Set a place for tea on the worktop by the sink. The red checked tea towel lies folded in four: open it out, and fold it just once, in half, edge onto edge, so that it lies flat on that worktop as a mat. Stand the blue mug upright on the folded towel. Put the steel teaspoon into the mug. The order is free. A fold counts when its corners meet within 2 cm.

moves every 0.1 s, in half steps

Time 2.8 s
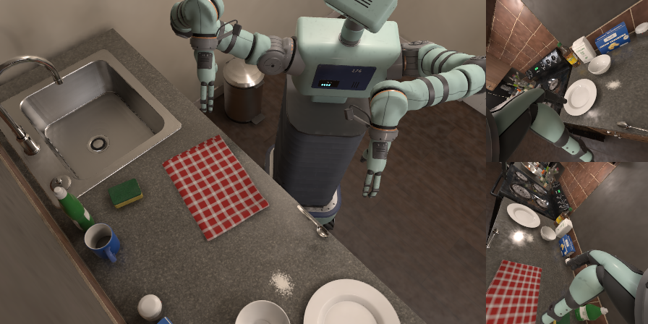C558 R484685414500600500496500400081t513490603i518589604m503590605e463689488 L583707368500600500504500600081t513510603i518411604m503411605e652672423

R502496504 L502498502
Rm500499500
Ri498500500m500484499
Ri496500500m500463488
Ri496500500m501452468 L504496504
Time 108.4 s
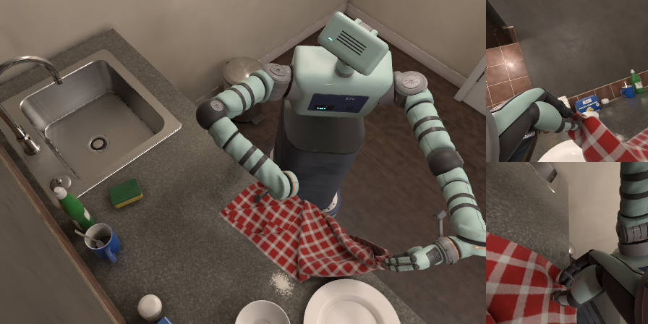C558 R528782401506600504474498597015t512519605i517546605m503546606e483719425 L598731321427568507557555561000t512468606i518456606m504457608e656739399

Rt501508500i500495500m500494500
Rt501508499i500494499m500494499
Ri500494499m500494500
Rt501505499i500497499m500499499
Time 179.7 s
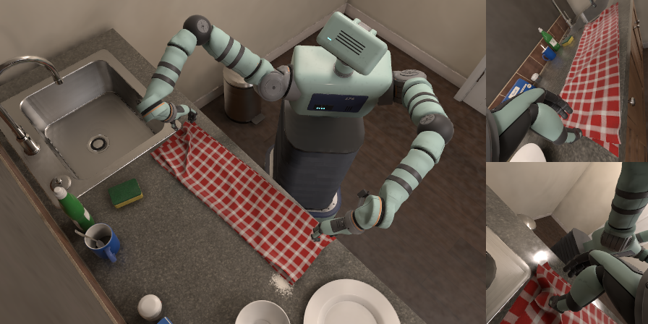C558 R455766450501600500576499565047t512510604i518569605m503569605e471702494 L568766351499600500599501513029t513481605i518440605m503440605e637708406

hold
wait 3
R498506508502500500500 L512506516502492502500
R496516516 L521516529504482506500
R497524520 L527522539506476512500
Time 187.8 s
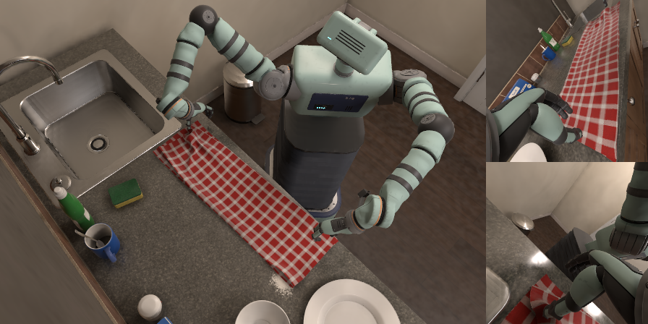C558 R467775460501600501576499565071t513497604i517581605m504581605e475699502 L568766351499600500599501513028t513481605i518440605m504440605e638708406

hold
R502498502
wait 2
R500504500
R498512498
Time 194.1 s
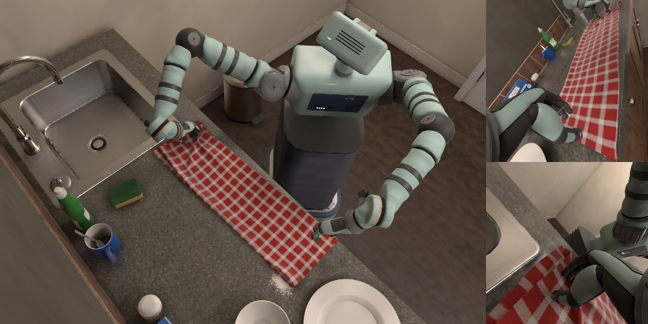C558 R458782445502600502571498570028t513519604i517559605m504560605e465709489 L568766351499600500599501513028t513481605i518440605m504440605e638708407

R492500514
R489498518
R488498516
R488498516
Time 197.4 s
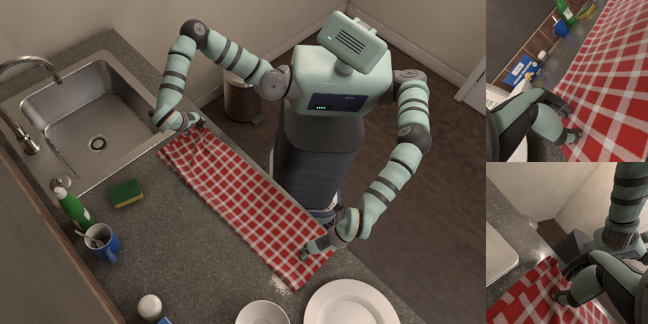C558 R464771445501600501571498570029t513519605i517560605m504560605e468705493 L559782342499600500592501539029t512481604i518440605m504440605e627719405

R498530490
R498534492 L502502502
R498532494
R500528496
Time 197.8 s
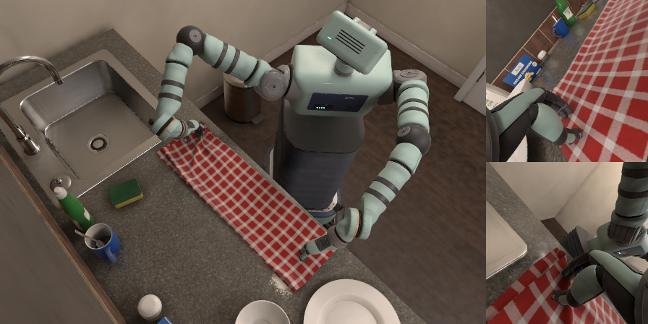C558 R463778444502600502571498570029t513519605i517560605m504560605e465708489 L559782342499600500592501539029t512481605i518440605m504440605e626719404

R500520500
R500512502
R496504506
R490500512
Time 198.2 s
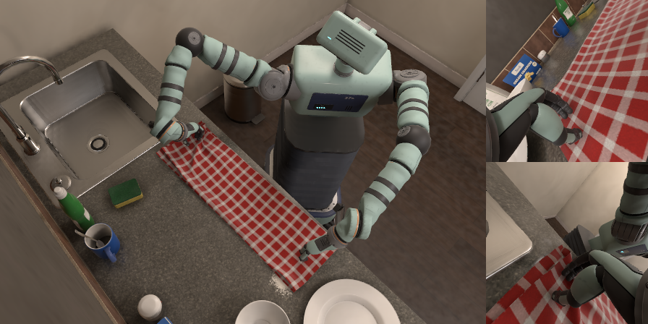C558 R462782444501600501571498570029t512519605i517560605m504560605e465709488 L559782342499600500592501539029t512481605i518440605m504440605e626719404

R488498516
R486498516
R486498514t502500500
R486498514
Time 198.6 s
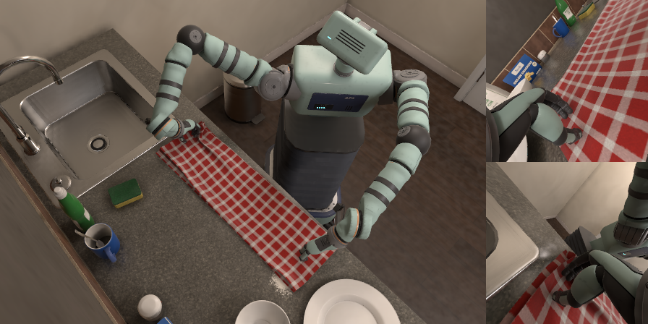C558 R459782447502600501571498570029t511519604i517560605m504560605e465708490 L559782342499600500592501539029t512481605i518440605m504440605e626719404

R488498514t503500500 Lt500502500
R490498514
R494498508
R498498504t503500500i501499500 Lm500501500
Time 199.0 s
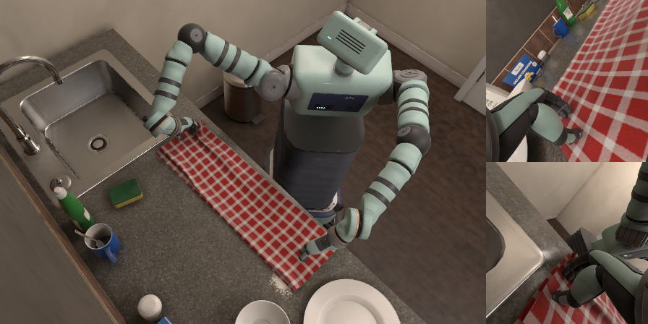C558 R457782449501600501571498570029t512519604i517560605m504560605e466707490 L559782342499600500592501539029t513481604i518440605m504440605e626719404

Rt503499500
hold
Rt503499500
R502494500
R502488500
R502480500t501500500
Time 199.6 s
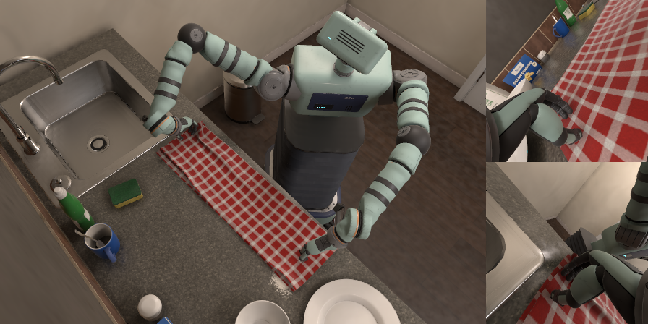C558 R456781449501600501571498570029t515518604i518559605m504560605e466707490 L559782342499600500592501539029t513482604i518440605m504440605e626719404

R504470500t498500500 Lm500500501
R504460506
R502454512e510488514 Lt500501501
R505458520e515488518
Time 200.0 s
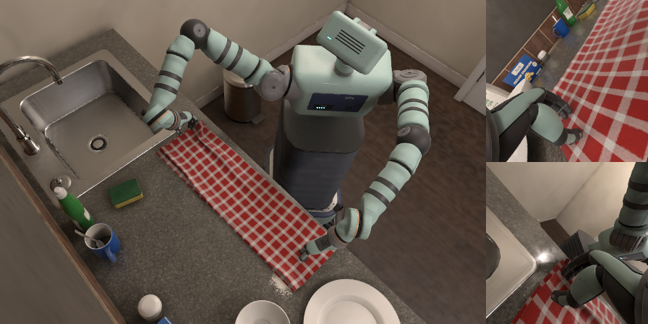C558 R457773450501600501571498570029t513518604i518559605m504560605e469704493 L559782342499600500592501539029t513482604i518440605m504440606e627719404

R505464526e517484518
R505470524
R505476520
R504486512 Lm499500499
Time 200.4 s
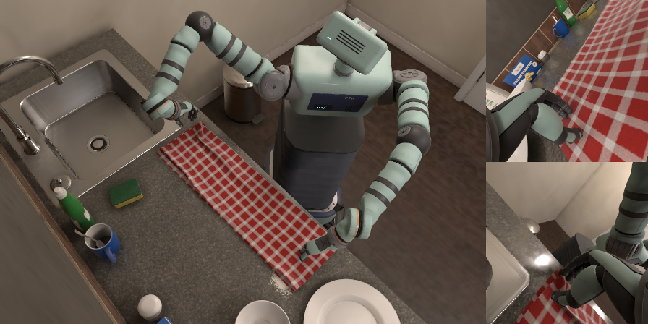C558 R457767455501600501571498570029t513518604i518559605m504560605e473700497 L559782342499600500592501539028t513481605i518440605m504440606e627719404

hold
hold
Lt500502500
Lm501500500
R500498502500506500500
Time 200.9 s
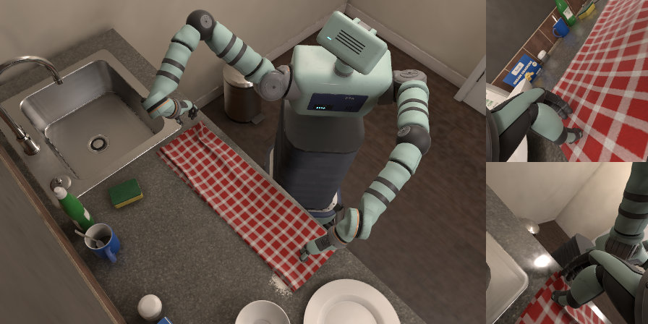C558 R457767455501600501571498570029t513518604i518559605m504560605e473700497 L559782342499600500592501539028t513481605i518440605m503440605e626719404

R500498504500514500500
R500500504500522500500
R498500504498530502500
R496500506498534502500
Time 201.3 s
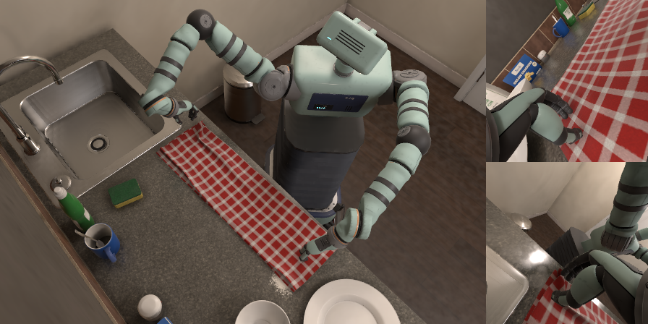C558 R457767456501600501582499558029t513518604i518559605m504560605e473700499 L559782342499600500592501539029t513481605i518440605m504440605e626719404

R498500506500536500500 Lt499502499
R498500506500538500500
R498502506500538500500
R498502506500536500500
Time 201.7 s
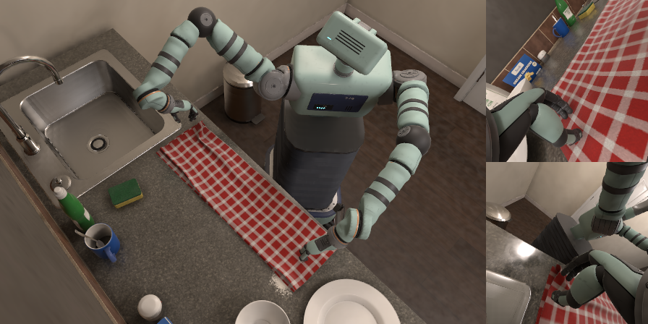C558 R456768457501600500595499532029t513518604i518559605m504560605e474700502 L559782342499600500592501539029t513482604i518440605m504440605e627720404

R498500506500534502500
R498498506500532502500e500506516 Lt500501501
R498500506500530500500
R498500504500526500500
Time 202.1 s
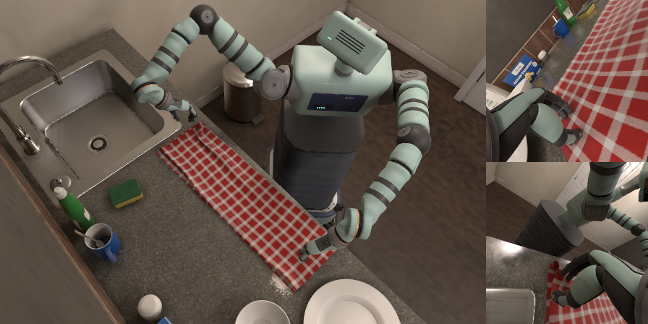C558 R455769458501600500599499510029t513518604i518559605m504560605e475701505 L559782342499600500592501539029t513482604i518440605m504440605e627720404

R500500504500522500500
R500498504500514500500
R502496502500506500500
hold
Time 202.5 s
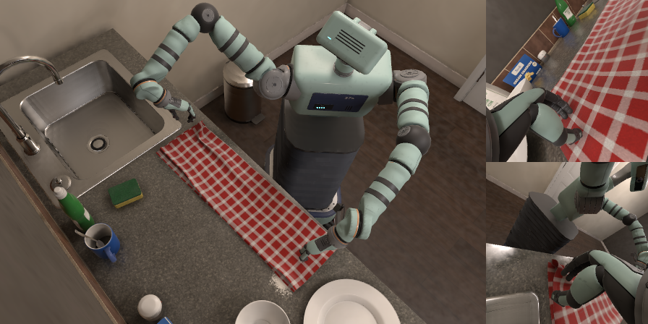C558 R454769458501600500600499496029t513518604i518559605m504560605e476701507 L559782342499600500592501539028t513481604i518440605m504440605e626720404

hold
Lt499501501
R502498502
Ri500501500
Rt500495501i500509500m500504500
Rt499478501i500526498m500517500
Rt499462494i500539491m500531497 Lt500501500
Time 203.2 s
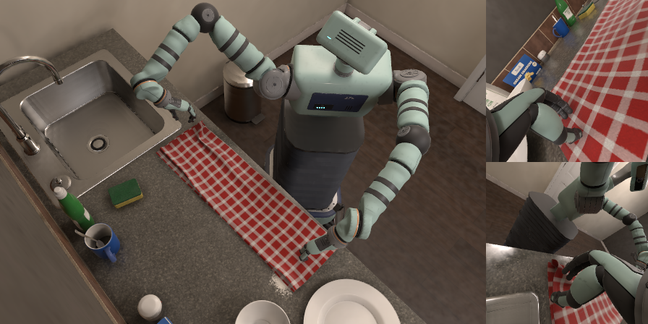C558 R454769458501600500600499496041t513513606i518568605m504564605e476701507 L559782342499600500592501539028t512481605i518440605m504440605e626720404

Rt499459486i499538488m500542489
Rt499469484i499528486m500536486
Rt501483488m500523488 Lt500502500
hold
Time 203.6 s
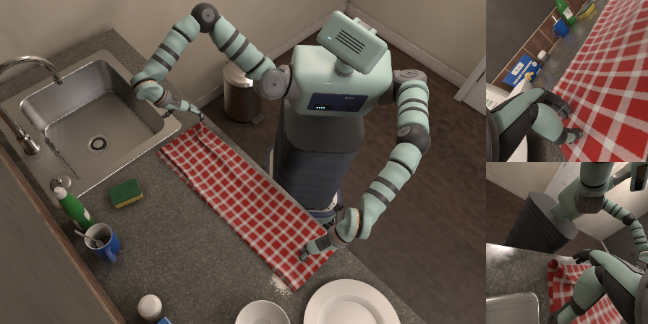C558 R455769458501600500600499496081t512471592i517607592m504607594e476701507 L559782342499600500592501539028t513481605i518440605m504440605e626720404

Rt501497497i500503498
R502494498498502502500t500502502i500497503m500497503
R499482482496504502500t500504504i500495504m500495504 L504494504
R499466464496508504500i500494505m500495504 L504484504
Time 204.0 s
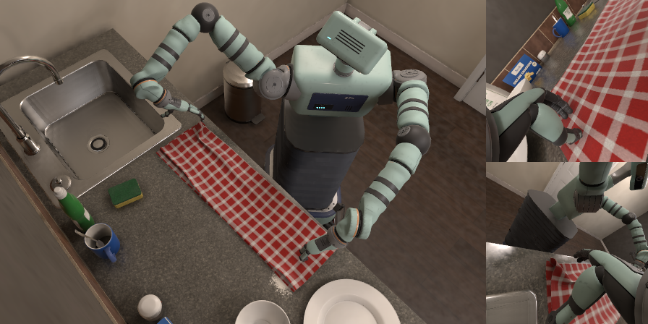C558 R454768456500600499600500495081t513471592i517607592m504608594e476701507 L560782342499600500592501539029t512482605i518440605m504440605e627719405

R496452448494512506500t500503502i500494504m500494504 L504474504t500501500
R496442434492516508500t500502502 L506466506t500499500
R494438424492518508500t500502501 L510460510
R494438418490520508500t500502502 L516460514
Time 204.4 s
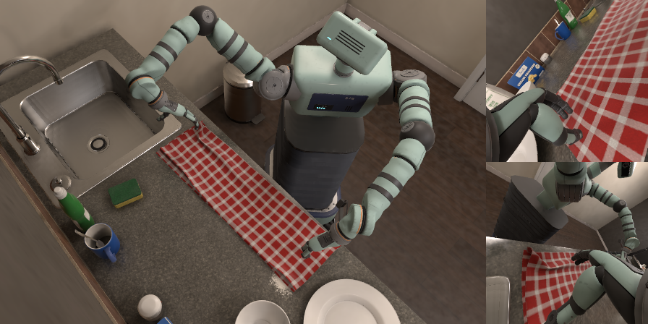C558 R452756442494600495598505483081t513474595i517602596m504602598e474701503 L561775343499600500592501539029t512482605i518440605m504440605e628715406

R493442414488524510500t500503501i500499501e477516469 L525462519500504500500
R495450412486526512500t500511505i500491504m500494502e477518469 L533464525500508500500
R495458412484530514500t500502501i500499501m500499501e481514469 L539464531500512500500
R495464412482532517500t500499500i501501499m500501500e483514467 L543466533500514500500
